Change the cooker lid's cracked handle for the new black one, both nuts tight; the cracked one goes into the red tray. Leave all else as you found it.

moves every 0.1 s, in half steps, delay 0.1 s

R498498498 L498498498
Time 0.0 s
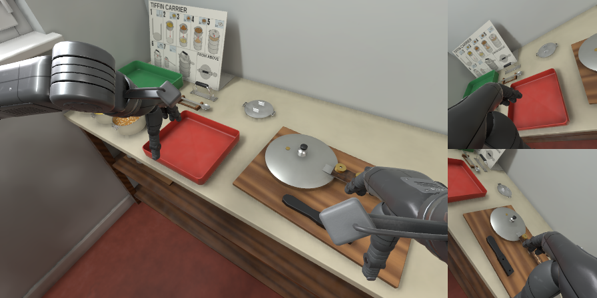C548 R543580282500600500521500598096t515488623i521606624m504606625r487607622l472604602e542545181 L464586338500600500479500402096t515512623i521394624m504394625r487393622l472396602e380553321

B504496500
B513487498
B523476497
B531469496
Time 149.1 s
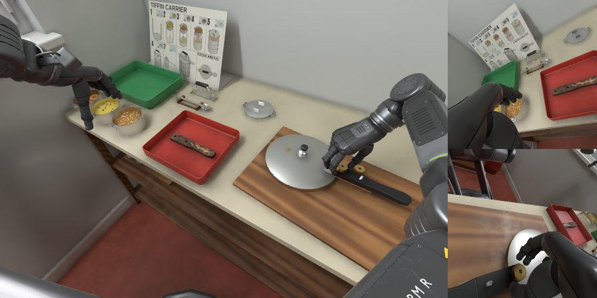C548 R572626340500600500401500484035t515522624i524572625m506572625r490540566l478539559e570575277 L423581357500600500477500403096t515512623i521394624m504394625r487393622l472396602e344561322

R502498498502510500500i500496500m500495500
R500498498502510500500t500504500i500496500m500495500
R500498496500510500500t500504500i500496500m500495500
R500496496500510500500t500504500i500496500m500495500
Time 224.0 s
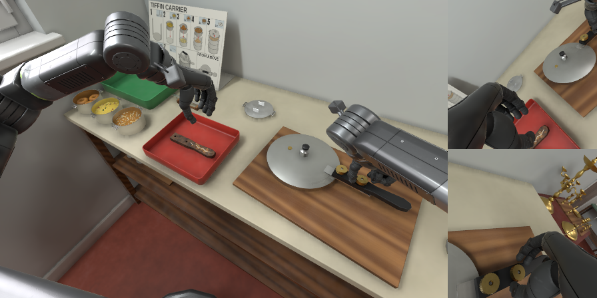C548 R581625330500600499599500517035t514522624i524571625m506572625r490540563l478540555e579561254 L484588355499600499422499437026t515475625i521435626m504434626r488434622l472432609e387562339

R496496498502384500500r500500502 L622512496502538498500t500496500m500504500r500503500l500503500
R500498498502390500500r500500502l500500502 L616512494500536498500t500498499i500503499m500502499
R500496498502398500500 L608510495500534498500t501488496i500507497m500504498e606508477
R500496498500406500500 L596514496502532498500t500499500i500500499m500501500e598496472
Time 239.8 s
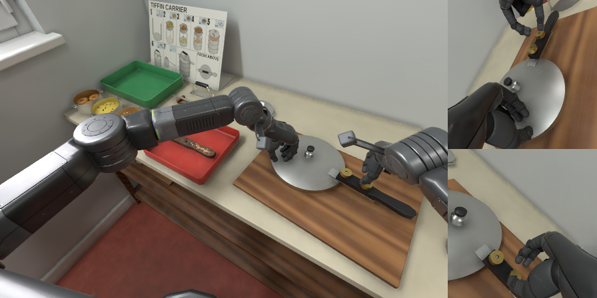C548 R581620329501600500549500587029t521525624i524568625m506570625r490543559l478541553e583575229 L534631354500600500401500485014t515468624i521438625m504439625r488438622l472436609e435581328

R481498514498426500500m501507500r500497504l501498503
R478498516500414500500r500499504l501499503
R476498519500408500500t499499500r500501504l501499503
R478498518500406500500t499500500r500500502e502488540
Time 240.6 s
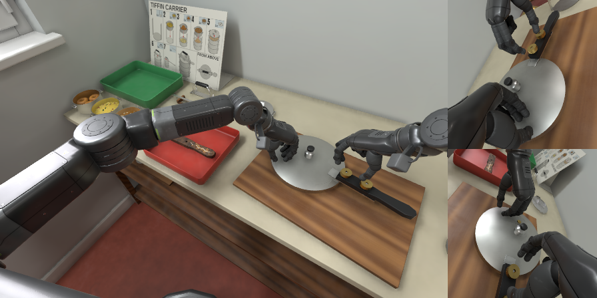C548 R574621336500600500442500581051t515514624i523579625m507580625r490540566l479539559e583574240 L534631354501600500401501485014t515468624i521438626m504439625r488438622l472436609e435582329

R492496503500472500500
R496496500500488500500
hold
hold
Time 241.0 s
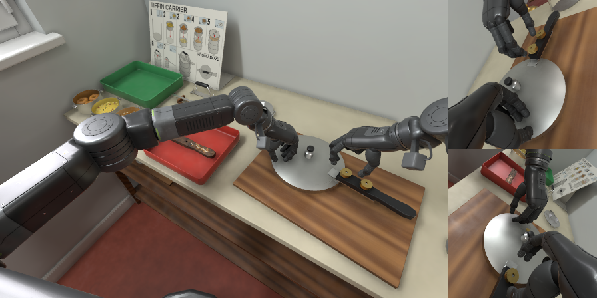C548 R573621337500600500428500569051t515514624i523579625m507580625r490540566l479539559e582574246 L534631354501600500401501485014t515468624i521439626m504439625r488438622l472436609e435582329

R498506496500504500500t500503500i500497500m500498500 Li499499500
R498512496500508498500t500505500i500495500m500496500
R500520496500510498500m500496500
R502520496500510500500t500505500i500495500m500496500
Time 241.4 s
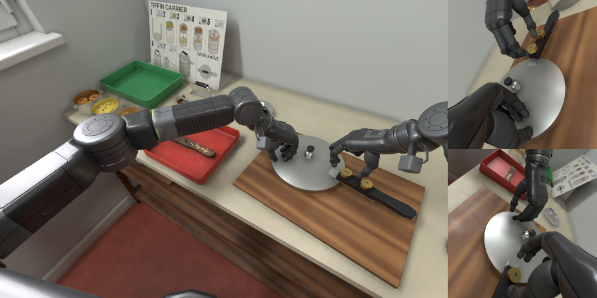C548 R573623336501600500430501572045t515517624i523576625m507577625r490540566l479539559e582574245 L534631354500600500401500485014t515468624i521439625m504439625r488438622l472436609e435582329

R502518496500510500500t500504500i500495500m500496500
R500512496500510500500t500504500i500495500m500496500
R498506498502510500500t500504500i500495500m500496500
R498502498502510500500t499504500i500495500m500496500
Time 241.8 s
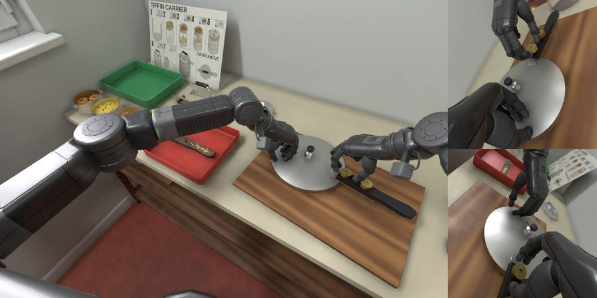C548 R573626336500600500435500576034t516522625i523570625m507572625r490540566l479539559e582575243 L534631354500600500401500485014t515468624i521439625m504439625r488438622l472436609e435582329

R498500498500510500500t499504500i500495500m500496500 Li501498501
R498498498500510500500t500505500i500495500m500496500
R498498500500510500500t500505500i500495500m500496500
R498498498500510500500t500505500i500495500m500496501
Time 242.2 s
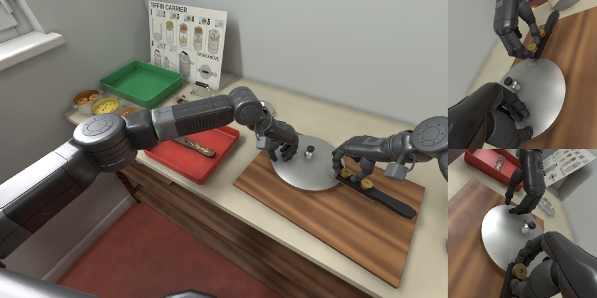C548 R573627336500600500441500581024t515527625i524564625m507567625r490540566l479539559e583576241 L534631354500600500401500485014t515468624i521439626m504439625r488438622l472436609e435582329

R498498498500510500500t500505500i500500499m500496501 Li500498500
R498498498500510500500t500500499i500501500m500495500
R498498498500510500500t501506498i499496499m500498498
R498498498500512500500t502513496i499491498m499495497r500500497l500501498
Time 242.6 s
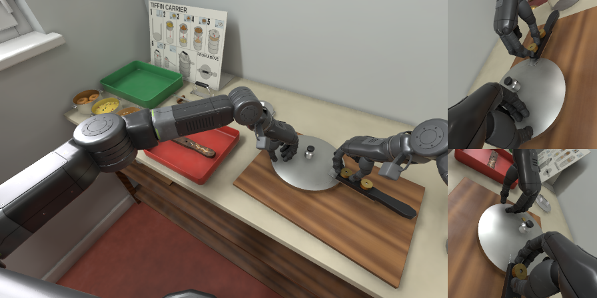C548 R573627336500600500447500585021t514528625i524564625m507565626r490540566l479539559e583576240 L534631354500600500401500485014t515468624i521438625m504439625r488438622l472436609e435582329

R500498498500526498500i499493498l501500497
R500496500500540498500t501513497i499493498m499494498r500500497l501500497
R500496500502548500500t501514497i499493498m500493498r500500497l501501497
R500496500502550500500t501515496i499491498m500492497r500500497l501500497
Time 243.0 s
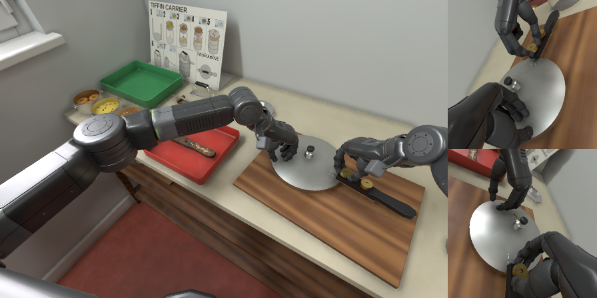C548 R573627336500600499465501594018t515530624i524562625m506565625r490540563l479539556e583576237 L534631354500600500401500485015t515468624i521438625m504439625r488438622l472436609e435582329

R500498498500550500500t502517494i498490497r500500497l500500498e501492486
R500498498500550500500t502518494m500491496r500500497l500500498
R500498498500550500500t502518494m499490496l500501498 Li500499501
R498498498500548500500i498490496r500501497
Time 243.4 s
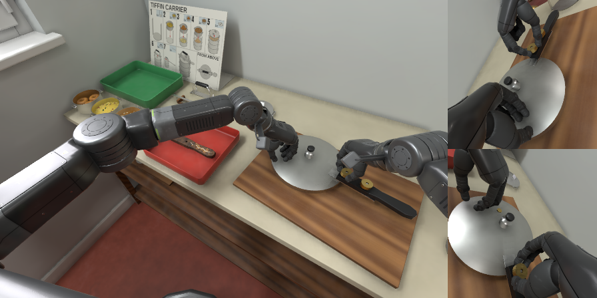C548 R573627336500600500499500600017t515531624i524562626m507565625r491540559l479539553e583575234 L534631354500600500401500485015t515468624i521438625m504439625r488438622l472436609e435581328

R500496498500532500500l500501498 Li499500501
hold
R500496498t501518494m500490496r499501499l500501499 L496504498
hold
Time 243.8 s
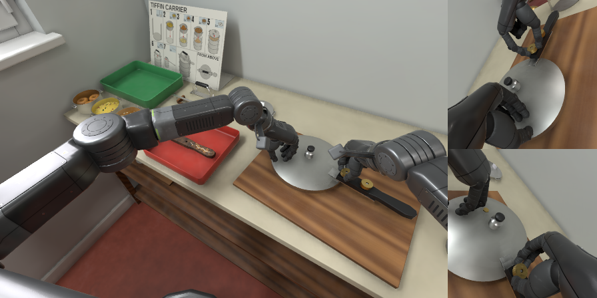C548 R573627336500600500518500598017t515531624i524562625m506565625r491541557l479541551e583575234 L534631354500600500401500485014t515468624i520439626m504439625r488438622l472436609e435581328

Li500498500
R500496498500508498500i498489497r500502499l500501500
R500496498500522498500 Li501498500
R500496498500524500500
hold
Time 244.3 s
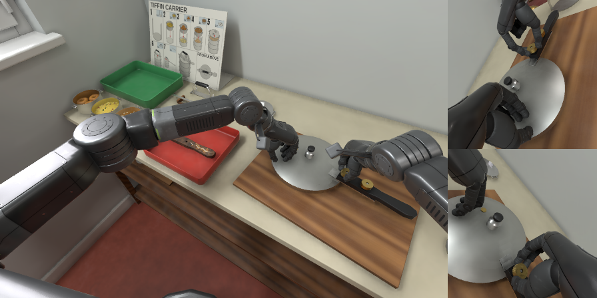C548 R573627336501600500524499597017t515531624i524562625m506565625r490543556l478542551e583575234 L534631354500600500401500485014t515468624i521439625m504439625r488438622l472436609e435581328

hold
hold
R498498498498520500500
R498498498498540500500
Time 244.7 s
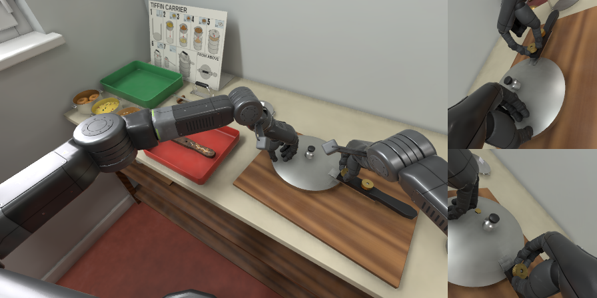C548 R573627336500600501530499595017t515531624i524561626m506565625r490543556l478542551e583575235 L534631354500600500401500485014t515468624i521439625m504439625r488438622l472436609e435581328

R498498498500550500500
R500498498500546498500
R500496498500530498500
R500496498500514500500
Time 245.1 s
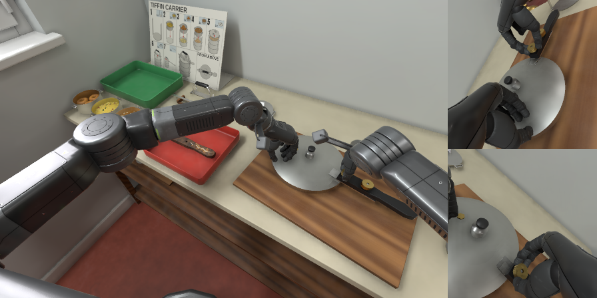C548 R573627336500600500556499583017t512531624i524560625m506565625r490543556l478542551e583574239 L534631354500600500401500485014t515468624i521439625m504439625r488438622l472436609e435581328

Rt505518495
hold
hold
R498498496498514500500e499490510
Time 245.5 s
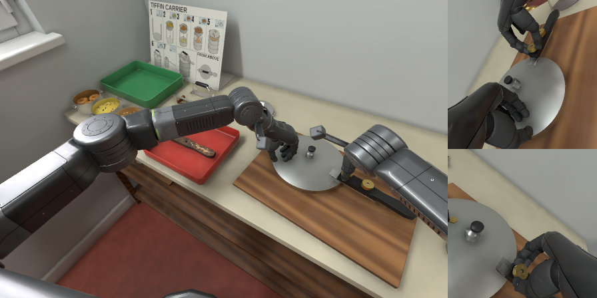C548 R573627336500600501561499579017t513531624i524560625m506565625r490543556l478542551e583574240 L534631354500600500401500485014t515468624i521439625m504439625r488438622l472436609e435581328

R498498496498526500500
R498496498500522500500t506518494
hold
Li499498501
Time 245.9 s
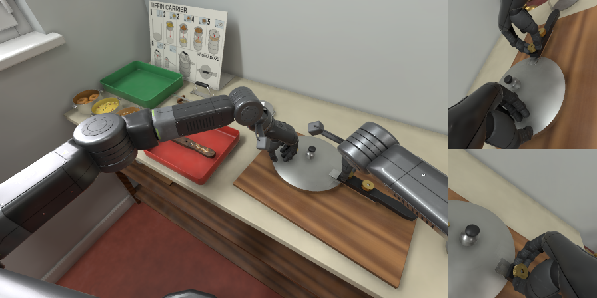C548 R573627336500600500570500571017t513531624i524560625m506565625r490543556l478542551e582573243 L534631354500600500401500485014t515468624i521439625m504439625r488438622l472436609e435581328

hold
hold
R498498498500518500500
R498498498500534500500
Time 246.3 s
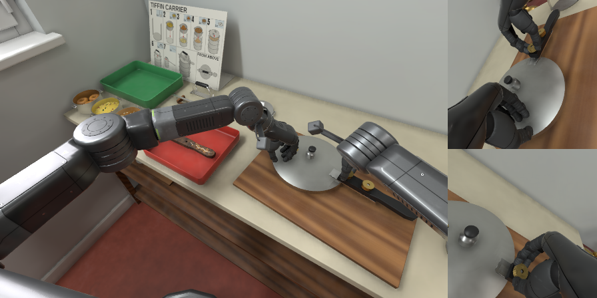C548 R573627336500600500571500570017t513531624i524560625m506565625r490543556l478542551e582573243 L534631354500600500401500485014t515468624i520439626m504439625r488438622l472436609e435581328

R498498498500544498500
R498498498500542500500 Li501498500
R498496498498528500500
Rt508518494m500488495
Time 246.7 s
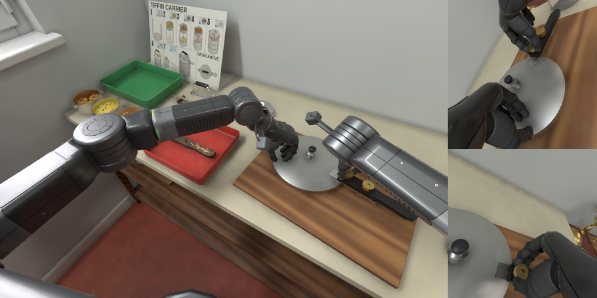C548 R573627336500600501588500548017t512531624i524560625m506565625r490543556l478542551e581572249 L534631354500600500401500485014t515468624i521439625m504439625r488438622l472436609e435581328

hold
hold
R498498498500514500500
R496498498500526500500 Li500498501
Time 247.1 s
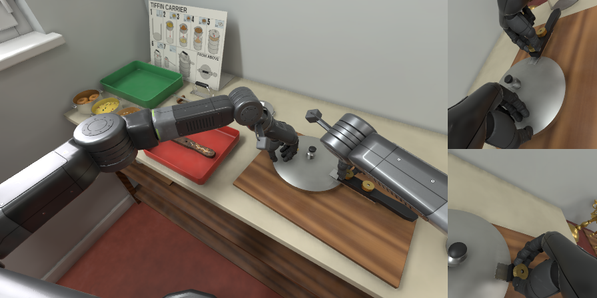C548 R573627336500600500589500545017t513530624i524560625m507565625r490543556l478542551e581572251 L534631354500600500401500485014t515468624i521439625m504439625r488438622l472436609e435581328

R496496498500524500500
hold
Li500498501
hold
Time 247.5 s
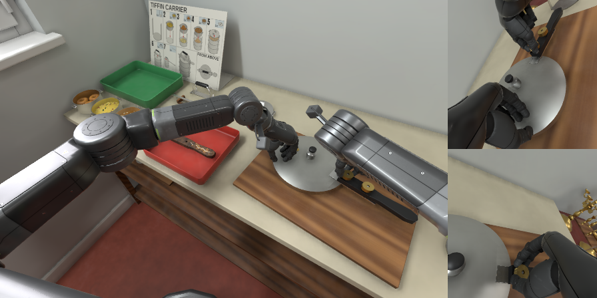C548 R573627336500600500594500534014t518532624i524558625m507565625r490543556l478542551e580572254 L534631354500600500401500485014t515468624i521439626m504439625r488438622l472436609e435581328

hold
R498496498500496498500t501508498i499497499m499494498
R498496498500492498500t499500500i500500501m500499500
R498496498500490500500t500499500i500501500m500501500
R498496498500484500500t500499500i500501500m500502500e504496483
R500496500500454500500t500498499i500502499m500502499
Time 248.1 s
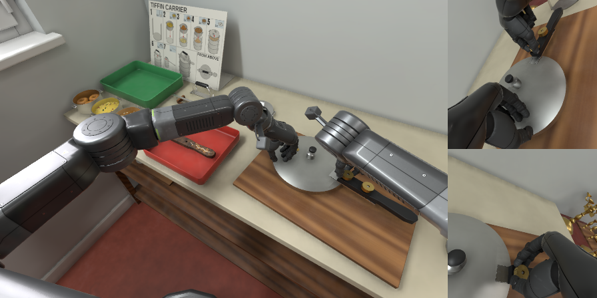C548 R573627336501600499592500538017t518530624i524559626m507566626r490543556l478542551e580572253 L534631354500600500401500485014t515468624i521439626m504439625r488438622l472436609e435581328

R500492500500418500500t500497500i500503500m500503500
R500490498500398502500t498492500i500511500m500506500r500498503l500498502
R498490496502394502500t497491500m500504500r500499503l500499503
R498494498502398500500t496493500i500508500r500498507l501498506
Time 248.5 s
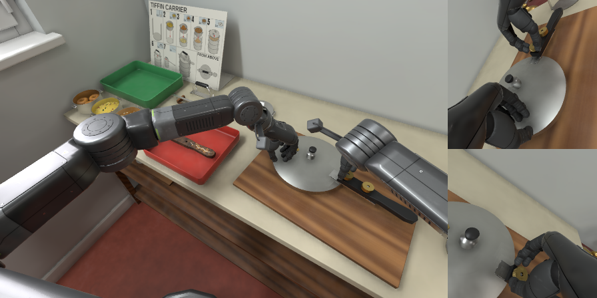C548 R573626336500600499565501576026t518526624i524564625m507570625r490543556l478542551e582573242 L534631354500600500401500485014t515468624i521439626m504439625r488438622l472436609e435581328

R498498500502406500500t498498500r500500504l500499503 Li500497500
R498502500502412500500t499501500r500500502
R500502500502414502500r500500502l500500502e500500504
R500502500502422502500
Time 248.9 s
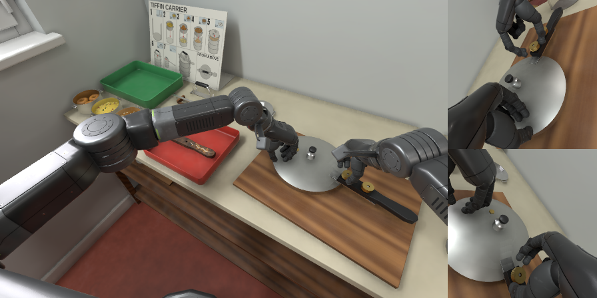C548 R573626336501600499503501600036t515520624i524571625m507572625r490541562l478540556e583576234 L534631354500600500401500485014t515468624i521439625m504439625r488438622l472436609e435582328

R498498500502450500500
Rr500500502l500500502
hold
hold
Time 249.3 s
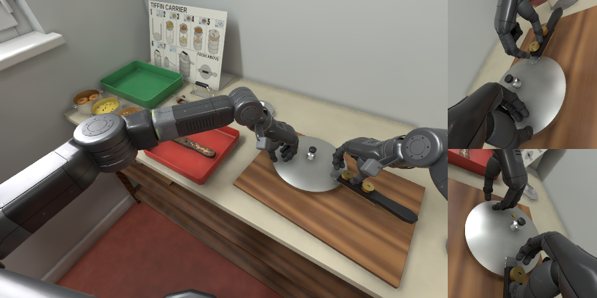C548 R573627336501600500467500594036t515521624i524572625m507572625r490541564l478540558e583575236 L534631354500600500401500485014t515468624i521439625m504439625r488438622l472436609e435581328

R500498496500504500500t500503500i500497500m499497500r500499501l501499501 Li500498501
R499498494500508500500t500504500i500496500m499496500
R501498492500510500500i500496500m500496500
R501496492500510500500t500504500i500496500m500496500 Li500498501
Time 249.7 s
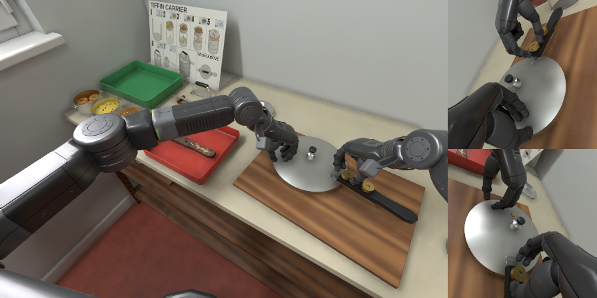C548 R573627335501600500470500595030t515524624i524569625m506569625r490540566l479539560e583575236 L534631354500600500401500485014t515468624i521439625m504439625r488438622l472436609e435581328

R499496494500510500500i500496500m500496500
R498496496500510500500t500503500i500496500m500496500
R498498498500510500500t500503500i500495500m500496500
R498498498500510500500t500503500i499500500m500498500
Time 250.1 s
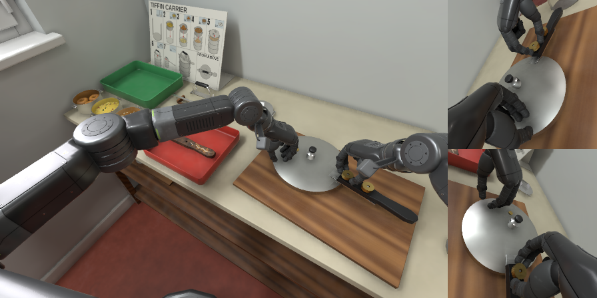C548 R574627334500600500477500597023t515527624i524564625m506565625r490540566l479539560e583576234 L534631354500600500401500485014t515468624i521439625m504439625r488438622l472436609e435581328

R498498498500510500500t500501500m500501500
R498498498500510500500t501506499i499496499m500497499r500500499l500500499
R498498498500510500500t501513496i499491498m500493497r500500497l500500497
R498498498500512500500t502519494i499489497m499489496l501500497
